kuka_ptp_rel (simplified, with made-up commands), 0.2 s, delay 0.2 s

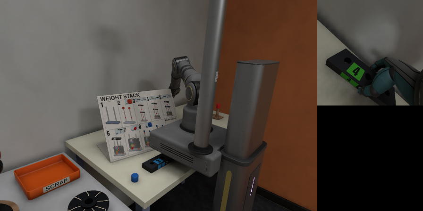R joints 31 63 -14 71 71 31 -87, 550 -311 28, 0 0 -100, 100 -8 0, 48, tips 13 10 105, 17 70 106, 3 72 105. Torso joints 588. Base. Camera -385 758 515, 64 -71 -30, -73 -68 5

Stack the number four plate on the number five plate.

PTP_REL {A1 -0.06, A2 -0.13, A3 0.06, A4 0.18, A5 0.00, A6 -0.09, A7 -0.01}
GRIP(33.3)
